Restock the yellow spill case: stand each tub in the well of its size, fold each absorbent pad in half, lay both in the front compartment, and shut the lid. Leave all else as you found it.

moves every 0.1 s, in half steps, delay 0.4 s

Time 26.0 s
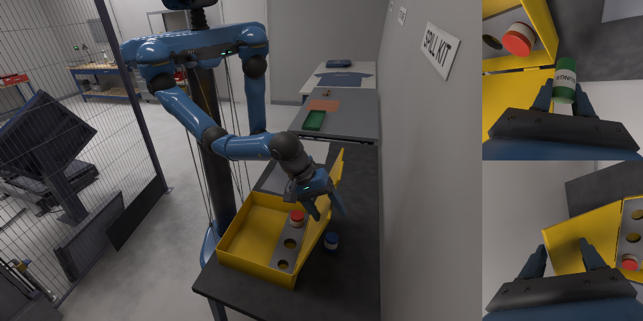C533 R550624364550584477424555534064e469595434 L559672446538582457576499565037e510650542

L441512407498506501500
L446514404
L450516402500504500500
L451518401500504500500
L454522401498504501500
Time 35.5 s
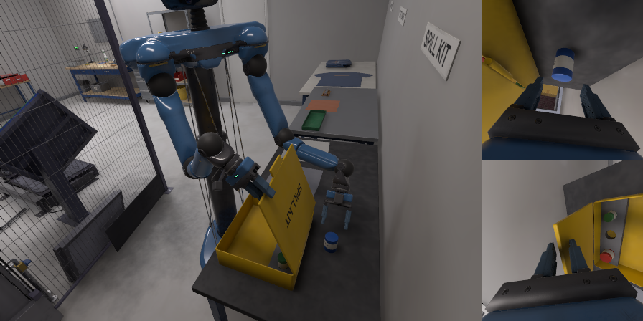C533 R510621382568567470439574527027e439634452 L573688409470571436591500459072e539638508

L493516488
L485532476
L482540466
L482542462499500498500
L482540466
L486532473
L493516485
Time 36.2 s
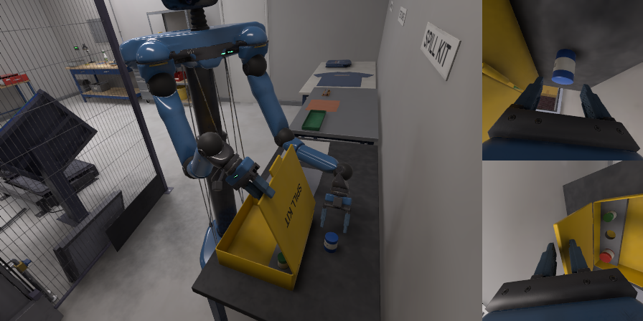C533 R510621382568567470439574528027e439634452 L571693406470571436591501459072e540636504

hold
hold
L498500501500500500461
L500500500
hold
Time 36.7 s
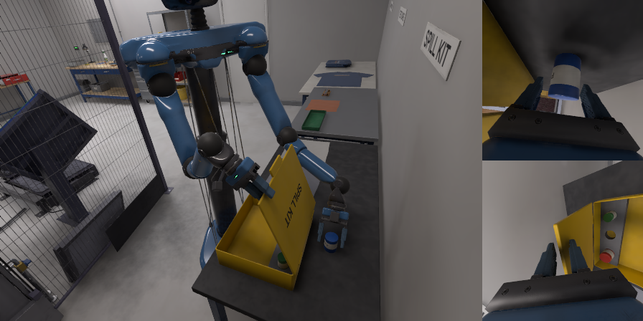C533 R510621382568567470439574528027e439634452 L567701398471571435591500459072e541632498

hold
hold
hold
hold
hold
hold
